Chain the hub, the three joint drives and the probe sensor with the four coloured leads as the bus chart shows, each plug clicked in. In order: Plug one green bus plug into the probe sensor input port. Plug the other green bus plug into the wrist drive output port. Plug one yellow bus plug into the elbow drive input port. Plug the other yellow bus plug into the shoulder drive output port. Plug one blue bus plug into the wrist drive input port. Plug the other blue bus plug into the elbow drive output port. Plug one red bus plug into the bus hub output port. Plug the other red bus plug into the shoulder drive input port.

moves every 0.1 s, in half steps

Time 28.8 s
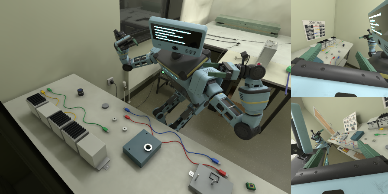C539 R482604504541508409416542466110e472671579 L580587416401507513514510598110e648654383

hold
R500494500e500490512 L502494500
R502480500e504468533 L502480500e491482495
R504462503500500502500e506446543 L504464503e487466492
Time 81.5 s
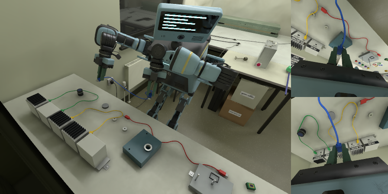C539 R444625437478593472577499436016e439586527 L514623406486593466597506477016e593586397

B519484483
B527477476
B533471471
B537468467
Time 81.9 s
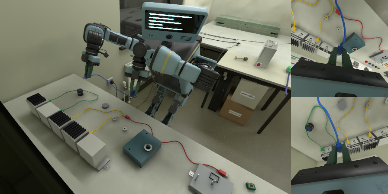C539 R422625444476593474572498430016e425586533 L489623407484593467595506470016e571586393

B538467466
B537468467
B533471470
B528476475
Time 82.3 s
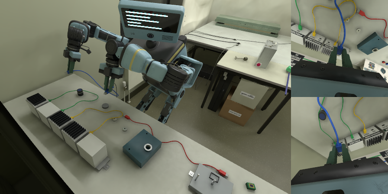C539 R394625455474594476564498424016e406586543 L457623412481593469592505461016e537586390

B520483482
B511491490
hold
hold
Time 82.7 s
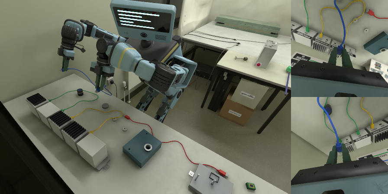C539 R387625459473594477562498422016e399586548 L449623414480593469591505458016e524586389

hold
hold
hold
hold
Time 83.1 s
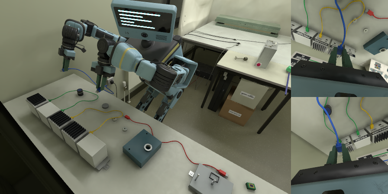C539 R387625458473594477562498422016e400586547 L449623414480593469591506458016e525586389

hold
hold
hold
hold
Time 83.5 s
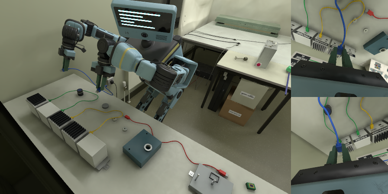C539 R387625458473594477562498422016e400586547 L449623414480593469591506458016e525586389

hold
hold
hold
R497510494500498500500 L497510496500502500500
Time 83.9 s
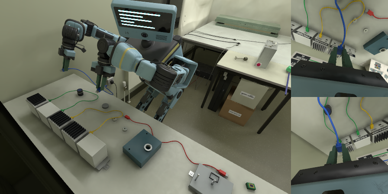C539 R387625458473593477563498422016e400586547 L449623414480593469591506458016e525586389

R492526487500496500500 L489526489500504500500
R485548476500492500500 L481548477500508500500
R478564467500488500500 L474566466500510500500
R473580458500484500500 L471582460500512500500
